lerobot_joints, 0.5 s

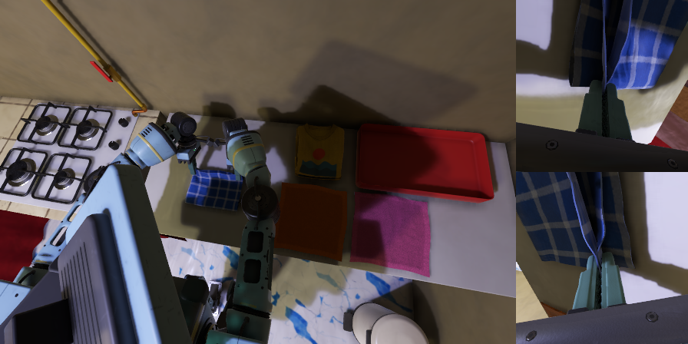R joints 109 3 -96 36 106 -105 -56, 554 -98 29, -53 -1 -85, 85 1 -53, 3. L joints 106 2 -85 37 97 -109 -53, 552 88 39, -53 0 -85, -85 -1 53, 3. Torso joints 381. Base. Camera 270 -317 898, 33 16 -93, 16 -98 -11
{"right_j1.pos": 108.7, "right_j2.pos": 2.6, "right_j3.pos": -96.0, "right_j4.pos": 35.8, "right_j5.pos": 106.3, "right_j6.pos": -105.0, "right_j7.pos": -56.2, "right_grip.pos": 3, "left_j1.pos": 106.1, "left_j2.pos": 2.5, "left_j3.pos": -84.9, "left_j4.pos": 37.1, "left_j5.pos": 96.9, "left_j6.pos": -108.7, "left_j7.pos": -52.8, "left_grip.pos": 3, "t1.pos": 381.4, "forward.pos": 0.0, "left.pos": 0.0, "turn_left.pos": 0.0}

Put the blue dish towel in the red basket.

{"right_j1.pos": 108.8, "right_j2.pos": 2.6, "right_j3.pos": -96.0, "right_j4.pos": 35.9, "right_j5.pos": 106.3, "right_j6.pos": -105.0, "right_j7.pos": -56.2, "right_grip.pos": 22, "left_j1.pos": 106.1, "left_j2.pos": 2.5, "left_j3.pos": -84.9, "left_j4.pos": 37.1, "left_j5.pos": 96.9, "left_j6.pos": -108.7, "left_j7.pos": -52.8, "left_grip.pos": 24, "t1.pos": 381.4, "forward.pos": 0.2, "left.pos": 0.0, "turn_left.pos": 0.0}
